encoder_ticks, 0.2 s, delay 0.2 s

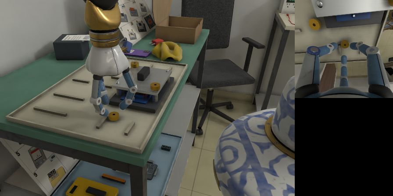R joints 2 26 -17 115 11 40 -156, 455 -113 910, 1 0 -100, -65 76 0, 38, tips 0 -27 146, 23 13 146, -23 14 146. Torso joints 536. Base. Camera 326 355 1208, 8 -86 -51, -100 -9 -1
2070,2342,1857,3360,2177,2504,270,38,0,-27,146,23,13,146,-23,14,146,536,0,0,2048

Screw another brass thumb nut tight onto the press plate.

2080,2354,1866,3377,2184,2474,257,36,0,-25,146,21,12,146,-22,13,146,536,0,0,2048
